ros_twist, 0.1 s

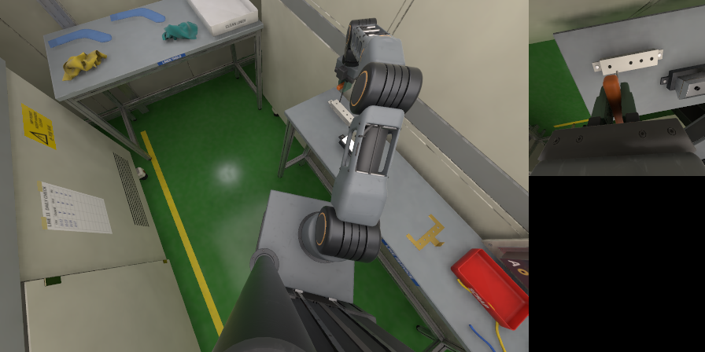R 655 -10 131, -1 -16 -99, -71 -69 12, 15. Base. Camera -5 179 667, 35 8 -93, 22 -98 0

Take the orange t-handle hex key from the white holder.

twist: {linear: {x: -0.167, y: -0.101, z: 0.100}, angular: {x: 0.11, y: 0.04, z: 0.31}}
gripper: {position: 0.000}
cmd_vel: {linear: {x: 0.000, y: 0.000}, angular: {z: 0.00}}
